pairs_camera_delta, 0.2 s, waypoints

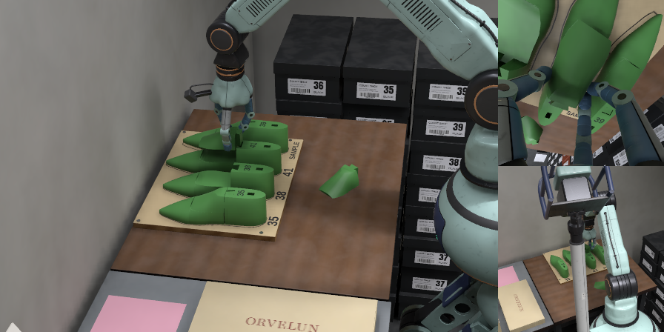R -36 -76 1841, 2 79 61, 21 -60 77, 36, tips 0 -49 147, 8 13 149, -9 12 149. Base. Camera 1858, -4 -83 -56

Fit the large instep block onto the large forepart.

position x=+0 y=+5 z=+3 grip=-15 thumb thumb_x=+0 thumb_y=+33 thumb_z=-9 index index_x=-5 index_y=-21 index_z=-7 middle middle_x=+3 middle_y=-20 middle_z=-6 | base forward=+0 left=+0 turn_left=+0.0
